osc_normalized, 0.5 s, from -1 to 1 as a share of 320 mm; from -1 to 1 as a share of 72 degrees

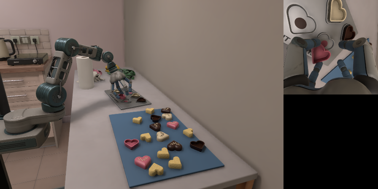R 650 156 76, 36 -24 -90, 15 -94 32, 74, tips 0 -50 158, 43 0 156, 0 42 156, -50 0 157. Base. Camera 394 -1010 517, 29 89 -35, 95 -30 1

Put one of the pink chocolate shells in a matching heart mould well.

[0.075, -0.005, -0.020, 0.009, -0.004, -0.001, 0.26, 0.000, 0.000, 0.000, 0.000, 0.000, 0.000, 0.000, 0.000, 0.000, 0.000, 0.000, 0.000, 0.000, 0.000, 0.000]
